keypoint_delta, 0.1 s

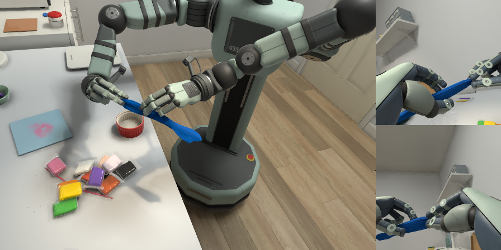R -107 374 442, 81 0 -59, -37 -78 -51, 0, tips 12 32 106, 21 41 105, 5 46 107, -8 36 47. L -44 374 417, -77 60 -21, 29 63 73, 21, tips 13 -22 104, 20 -56 105, 5 -56 105, -8 -34 56. Camera 623, 8 70 71, 99 -11 0

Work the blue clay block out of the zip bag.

R500500500t501515495i498495498m500491495r500500500 L488501505498497497501503504t500500500i500500500m500500500r500500499
